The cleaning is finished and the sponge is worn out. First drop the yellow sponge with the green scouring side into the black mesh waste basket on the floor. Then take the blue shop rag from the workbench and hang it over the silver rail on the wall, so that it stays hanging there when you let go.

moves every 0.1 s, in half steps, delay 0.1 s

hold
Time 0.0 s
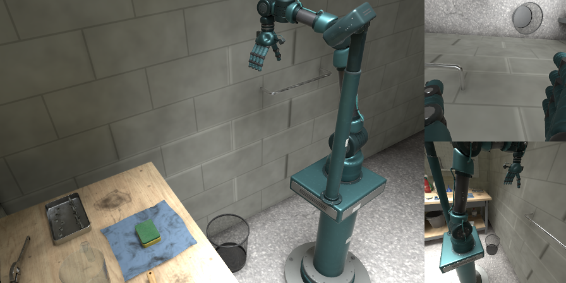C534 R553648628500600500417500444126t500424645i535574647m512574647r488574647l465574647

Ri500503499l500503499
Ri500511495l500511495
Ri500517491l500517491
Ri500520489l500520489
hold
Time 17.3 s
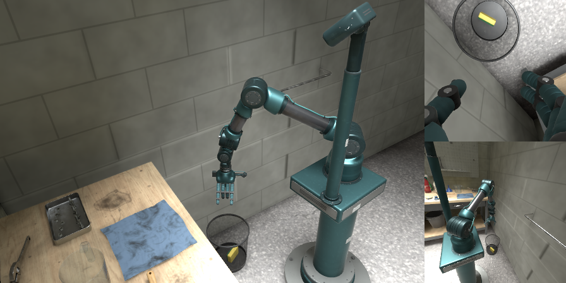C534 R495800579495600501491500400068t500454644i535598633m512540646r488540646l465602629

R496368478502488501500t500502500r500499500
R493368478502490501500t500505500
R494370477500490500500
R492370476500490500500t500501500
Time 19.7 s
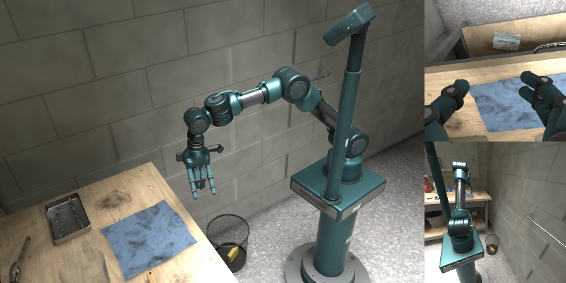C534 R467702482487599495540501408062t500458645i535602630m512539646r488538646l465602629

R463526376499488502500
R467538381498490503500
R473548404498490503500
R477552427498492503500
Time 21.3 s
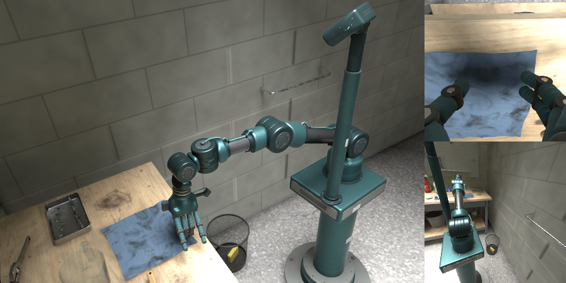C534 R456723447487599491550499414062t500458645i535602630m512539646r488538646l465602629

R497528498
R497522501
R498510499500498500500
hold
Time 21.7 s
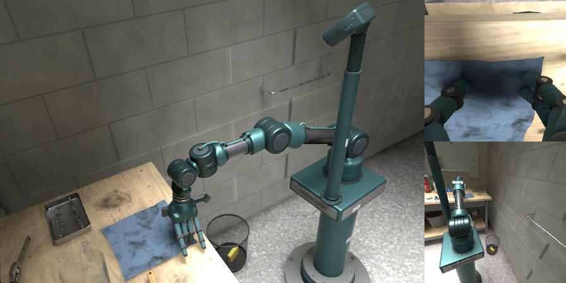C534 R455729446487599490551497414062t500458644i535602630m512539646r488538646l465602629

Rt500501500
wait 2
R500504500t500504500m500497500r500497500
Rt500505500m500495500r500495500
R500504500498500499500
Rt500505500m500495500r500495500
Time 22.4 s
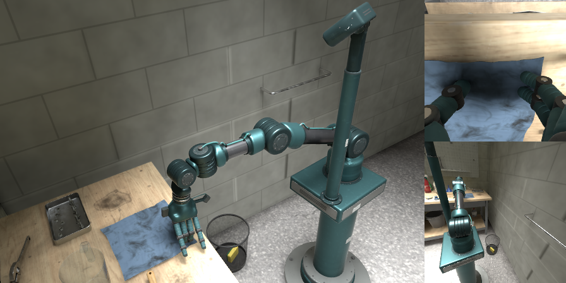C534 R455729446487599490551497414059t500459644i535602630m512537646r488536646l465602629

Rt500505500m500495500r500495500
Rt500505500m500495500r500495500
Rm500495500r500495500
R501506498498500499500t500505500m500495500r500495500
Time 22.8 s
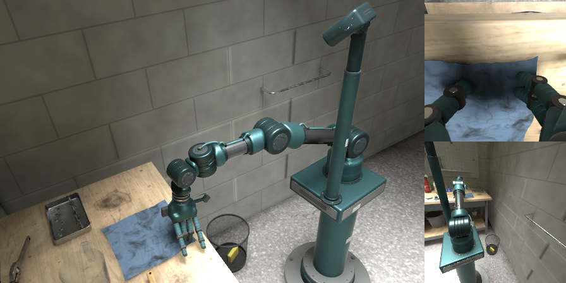C534 R455728447488599489551497414052t500461645i535602630m512532647r488531647l465602629

Rt500505500m500495500r500495500
Rt500505500m500495500r500495500
Rt500505500m500495500r500495500
R501506498497500498500t500505500m500495500r500495500
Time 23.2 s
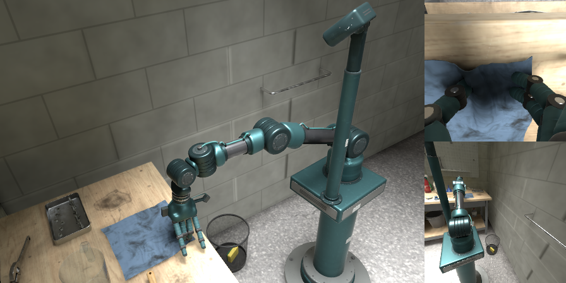C534 R455728447488599489551497414045t500463645i535602630m512527647r488525647l465602629

Rt500505500m500495500r500495500
Rt500505500m500495500r500495500
Rt500505500m500495500r500495500
R501506498t500505500m500495500r500495500
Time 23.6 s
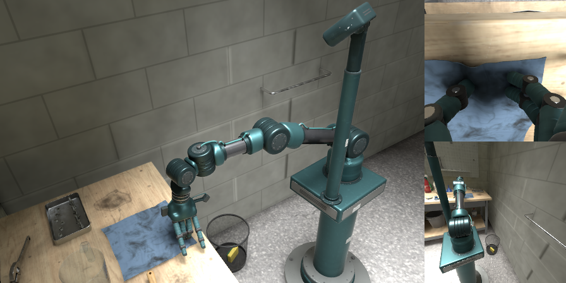C534 R455728447488599488551496414038t500465645i535602630m512521647r488520647l465602629

Rt500505500m500495500r500495500
Rt500506500m500495500r500495500
Rm500495500r500495500
Rt500506500m500495500r500495500
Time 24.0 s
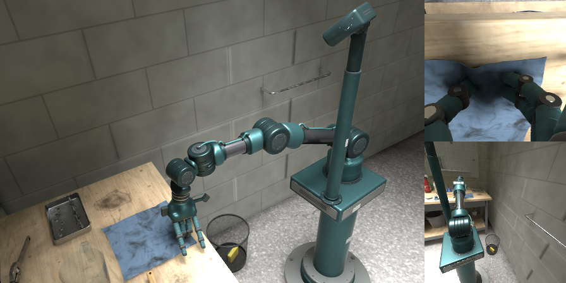C534 R455728447488599488551496414030t500467645i535602630m512516647r488514647l465602629

Rt500506500m500495500r500495500
Rm500495500r500495500
Rt500506500m500495500r500495500
Rt500506500m500495500r500495500
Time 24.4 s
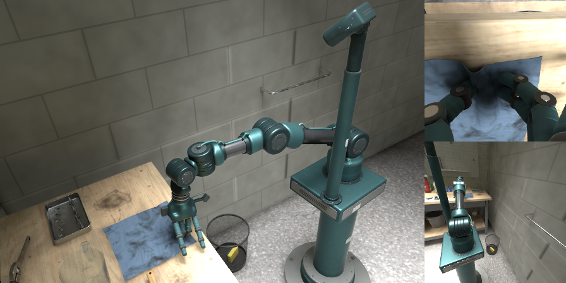C534 R455728447488599488551496414022t500470645i535602630m512510647r488509647l465602629

Rm500495500r500495500
Rt500506500m500495500r500495500
Rt500506500m500495500r500495500
Rt500506500m500494500
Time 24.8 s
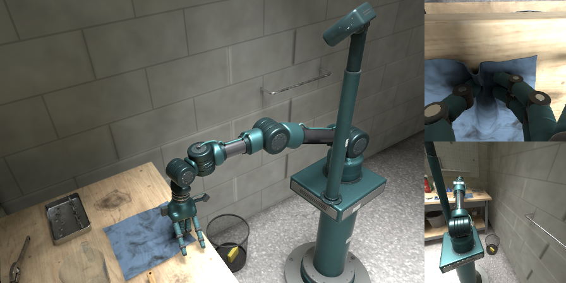C534 R455728447488599488551496414013t500473645i535602630m512505647r488503647l465602629

R501506498t500507500
hold
Rt500507500
Rt500507499
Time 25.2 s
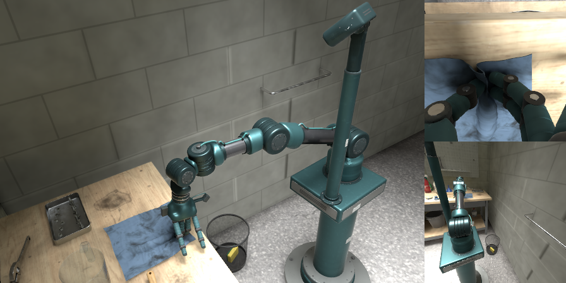C534 R455728447488599488551496414004t500478645i535602630m512500647r488500647l465602629

Rt500507499
Rt500507499
R501500498t500506500
R500492500500500500500t500505500
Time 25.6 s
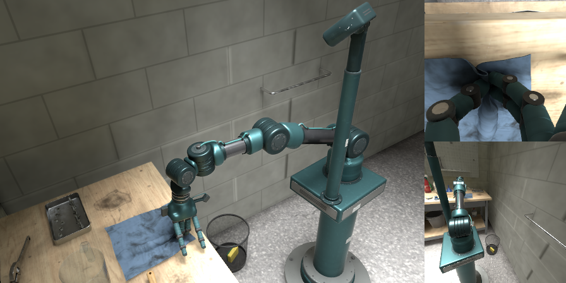C534 R455728446488599488551495414000t500484644i535602630m512499646r488500647l465602629

R502474501501500503500t500505500
R503454502t500506500
R505440506499500504500t500506500
R507432514501500506500t500507499
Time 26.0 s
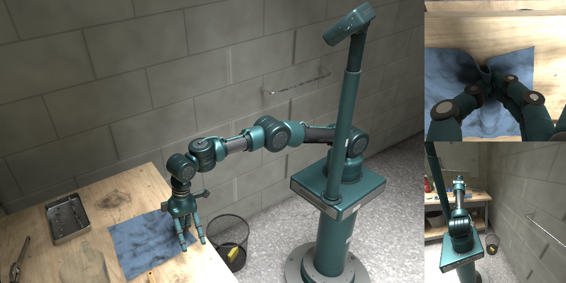C534 R455722447487598488551496414000t500487645i535602630m512501647r488501647l465602629

R515422520500500507500t500507499
R520420528501500506500t500508496i500500499m500494497r500494497
R519424530501502506500t500516492i500498502m500487493r500487493l500497503
R516440523501502506500t500523488i500495504m500481490r500481490l500494505
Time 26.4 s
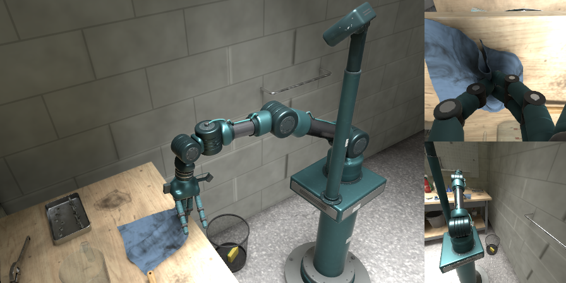C534 R458706452483598488551499414000t500489646i535601631m512502648r488502647l465602629

R513456516t500523487i500493505m500481489r500481489l500492506
R508472510i500493505r500482490l500493505
R503488507502500501500i500493505m500482490l500494505
Ri500493504l500493504
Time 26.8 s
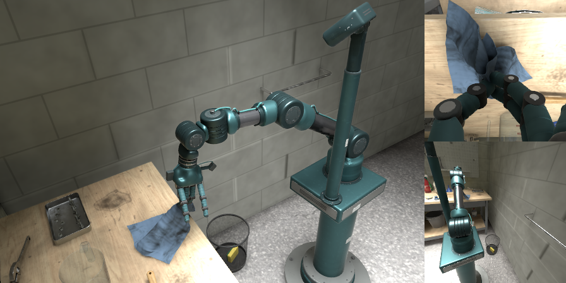C534 R460698455480597489551500414000t500490645i535593637m512501647r488501647l465594636

Ri500493504l500493504
R500500500i500493504l500496503
Ri500493504
Ri500493504
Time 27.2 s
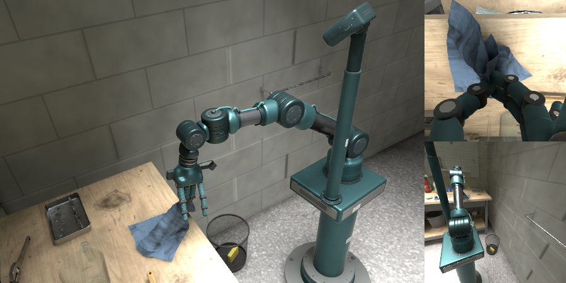C534 R461698455480597489551501414000t500490645i535585641m512501647r488501647l465586642

hold
Ri500496502
R499498504
R498494511500502500500
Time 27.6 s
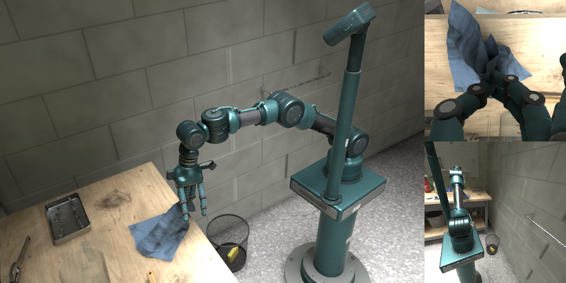C534 R461698455480597489551501414000t500490645i535579645m512501647r488501647l465589640

R499488523498504499500
R497482539497508501500i500499500
R497472561499512502500
R498464578499516502500
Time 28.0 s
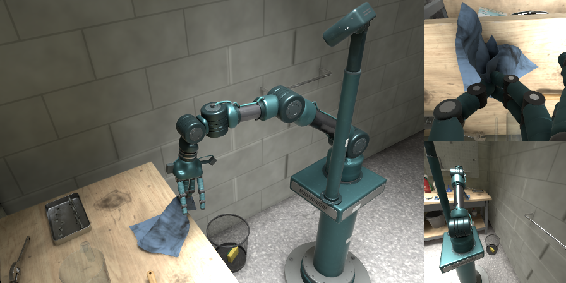C534 R460695461479597489547500412000t500490645i535578645m512501647r488501647l465589640

R495456596497520501500
R496450606496522502500
R498450610498522503500
R502448610499522502500
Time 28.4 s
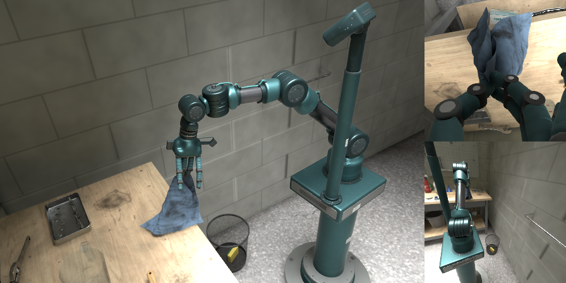C534 R459685481476597490534499406000t500490645i535577645m512501647r488501647l465589640

R507450614499522502500
R514450611498522503500
R518450612498522503500
R524452611499524502500
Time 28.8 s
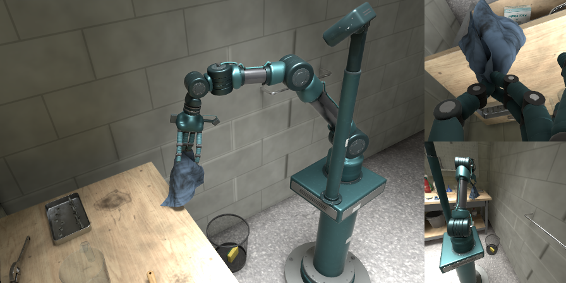C534 R461675504473596492519498402000t500490645i535577645m512501647r488501647l465589640

R530456610499524502500
R536456607499522502500
R542456609498522503500
R550458604499522502500
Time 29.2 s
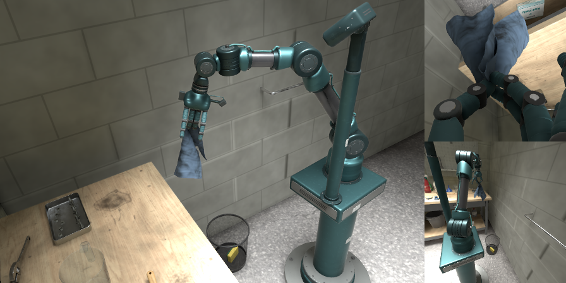C534 R468666527471595496503496400000t500490645i535577645m512501647r488501647l465589640

R557460604499524502500
R562464598499524502500
R569466595499522502500
R574468594500522500500
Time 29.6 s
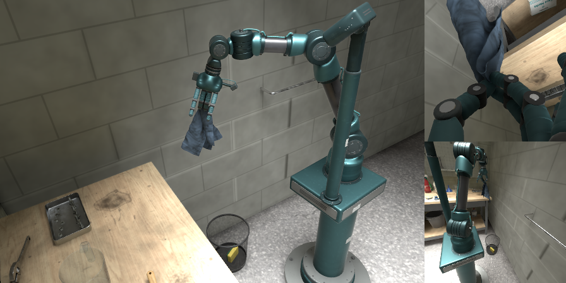C534 R480658548468595499486494401000t500490645i535577645m512501647r488501647l465589640

R577470589500522500500
R582472585500522500500
R588474584502524501500
R591476579502524501500
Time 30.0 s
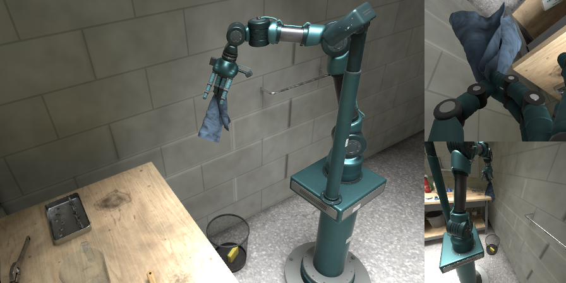C534 R497652567468595503471494405000t500490645i535577645m512501647r488501647l465589640

R595478574500522500500
R597482571500522500500
R598484569502524501500
R602484567502524501500
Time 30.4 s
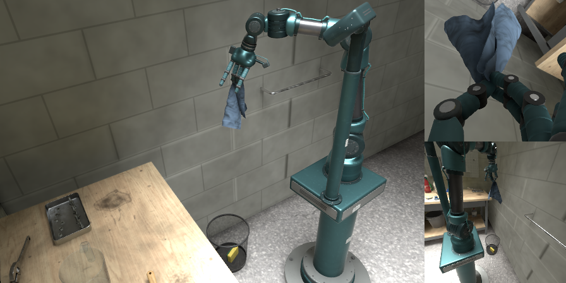C534 R517647582467594509456493411000t500491644i535577645m512501647r488501647l465589640

R602484567503524499500
R600484566503522499500
R602484567503522499500
R600484566503524499500
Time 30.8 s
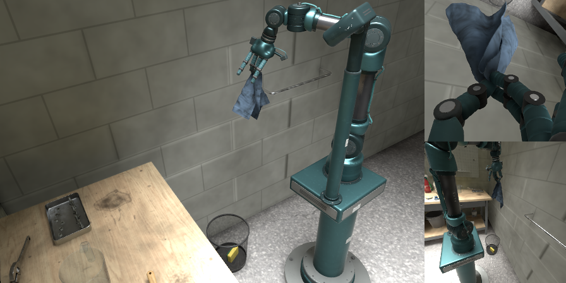C534 R539644596468594515442493419000t500491644i535577645m512501647r488500647l465589640

R602484567504524498500
R600484566505524496500
R602484567507524497500
R602484567507524497500
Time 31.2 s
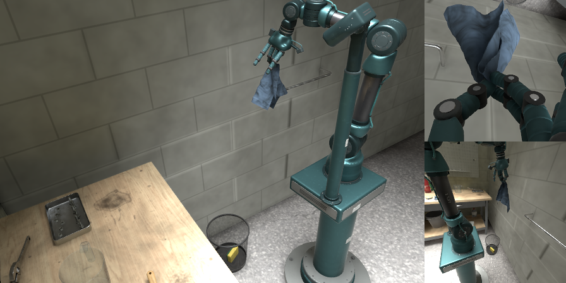C534 R560641610472593522429496430000t500491644i535577645m512501647r488500647l465589640

R602484567505524496500
R596486565506524495500
R586486558506522495500
R571488548503518495500
